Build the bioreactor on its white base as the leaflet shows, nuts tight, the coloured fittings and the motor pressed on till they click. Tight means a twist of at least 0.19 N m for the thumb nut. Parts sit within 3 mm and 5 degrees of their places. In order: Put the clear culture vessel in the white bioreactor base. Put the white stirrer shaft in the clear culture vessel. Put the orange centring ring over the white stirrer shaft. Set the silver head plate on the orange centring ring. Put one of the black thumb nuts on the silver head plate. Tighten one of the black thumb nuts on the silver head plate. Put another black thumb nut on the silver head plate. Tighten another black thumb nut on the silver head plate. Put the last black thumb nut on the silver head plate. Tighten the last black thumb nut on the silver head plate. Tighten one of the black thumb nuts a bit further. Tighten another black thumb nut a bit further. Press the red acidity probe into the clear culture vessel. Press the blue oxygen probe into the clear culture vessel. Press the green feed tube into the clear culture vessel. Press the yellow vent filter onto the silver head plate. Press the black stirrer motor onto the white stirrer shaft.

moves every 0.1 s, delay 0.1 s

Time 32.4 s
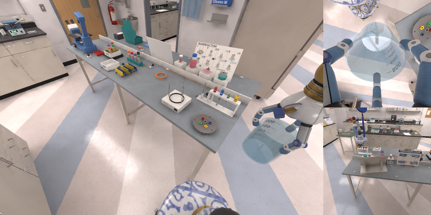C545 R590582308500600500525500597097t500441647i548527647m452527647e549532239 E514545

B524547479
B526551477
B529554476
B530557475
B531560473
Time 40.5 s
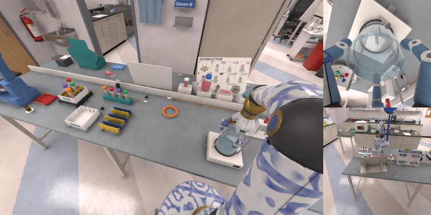C545 R589632338500600501528499596102t500439647i550528647m450528647e551535274 E514545

R500465501t500495500i505503500m495503500
R500459501t500491500i509506500m491506500
R500464500t500494500
R500473500499501500500
R500486501
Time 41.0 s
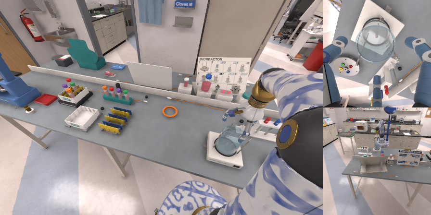C545 R589613339500600501529499596120t500431647i559534647m442533647e550533269 E514545

R500496500
hold
hold
R511500509t500504500i498499500m502499500
R523500519t500510500i493496500m507496500
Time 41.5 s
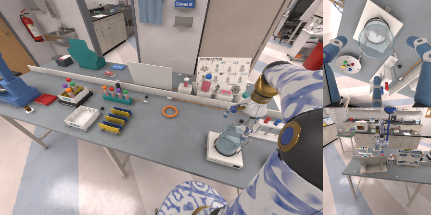C545 R591611340501600500529500596120t500431647i559534647m441534647e551534271 E514545

R534501527t500512500i490494500m510494500
R540501531500501500500i490494500m510494500
R543501533t500505500i490494500m510494500
R544502534501501500500t500504500i490494500m510494500
R543504533t500505500i490494500m510494500
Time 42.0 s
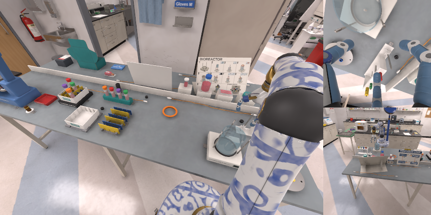C545 R611611356500600499531501595089t500444647i544525647m456525647e561544293 E514545

R543506533501501499500t500507500i490494500m510494500
R540514532501501499500t500508500i489494500m511494500
R535523528t500509500i489494500m511494500
R523527517t500512500i489494500m511494500
R510525508t500512500i489494500m511494500
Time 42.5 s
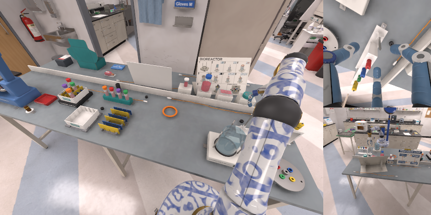C545 R630621371500600499532501595056t500458647i529517647m472516647e577564309 E514545

R502514503t500513500i495497500m505497500
R500505501t500513500i495497500m505497500
Rt500504498i495497498m505497498
Rt500509496i486492494m514492494
R500499500t500502499i498499499m502499499
